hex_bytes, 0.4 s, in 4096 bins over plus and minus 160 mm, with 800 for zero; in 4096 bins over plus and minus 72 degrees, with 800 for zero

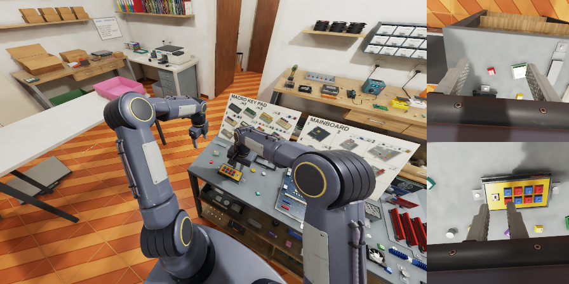R 121 593 400, 0 100 1, -86 0 51, 23. L -72 561 554, 0 100 0, 51 0 86, 78. Base. Camera 695, 0 72 70, 100 0 0

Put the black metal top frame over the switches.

8732BC6D97FF805710C8830FA0C8378008008004AA800800800
